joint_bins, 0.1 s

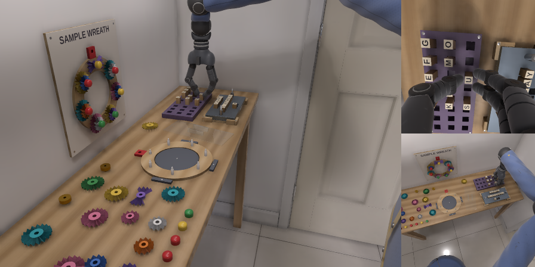R joints 114 39 -130 70 -74 26 -79, 919 -490 55, 0 0 -100, -95 -30 1, 16, tips 0 -20 177, 15 19 178, -15 19 178. Torso joints 509. Base. Camera 218 540 478, 51 -74 -45, -83 -56 0

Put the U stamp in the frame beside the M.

128 128 128 128 128 128 128 9 128 129 128 128 128 128 128 128 128 128 128 128 128
